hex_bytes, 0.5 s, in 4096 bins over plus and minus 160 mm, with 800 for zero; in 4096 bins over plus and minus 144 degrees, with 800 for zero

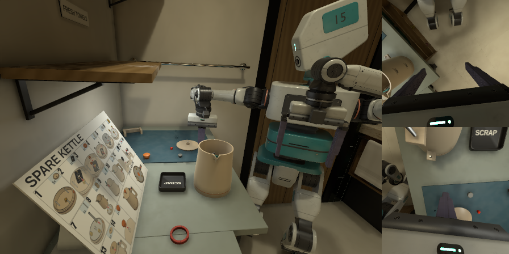R 64 401 786, 0 100 1, -100 0 9, 0. L 358 271 502, 0 100 0, 92 0 -40, 128. Base. Camera 1261, 2 35 94, 100 -5 0

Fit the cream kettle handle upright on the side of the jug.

802800863800800800FFF80080085C800800800000800800800
